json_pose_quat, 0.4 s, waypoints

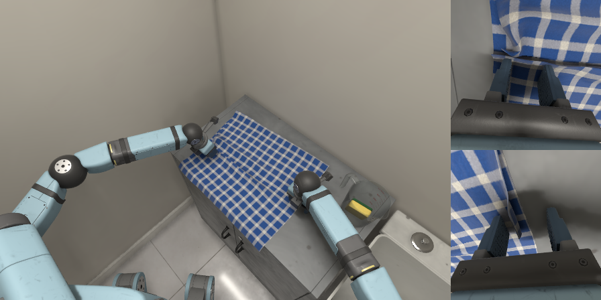R 442 -585 920, 5 -5 -100, -71 -71 0, 56. L 669 -242 919, 22 -21 -95, -71 -71 0, 40. Camera 78 -403 1839, 54 9 -84, 4 -100 -8
{"right": {"position": [0.442, -0.585, 0.920], "rotation": [0.015, 0.924, -0.381, 0.034], "gripper": 0.056}, "left": {"position": [0.669, -0.242, 0.919], "rotation": [0.058, 0.913, -0.378, 0.143], "gripper": 0.040}}

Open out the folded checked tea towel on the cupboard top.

{"right": {"position": [0.411, -0.617, 0.922], "rotation": [0.015, 0.924, -0.380, 0.030]}, "left": {"position": [0.669, -0.242, 0.916], "rotation": [0.058, 0.913, -0.377, 0.143]}}
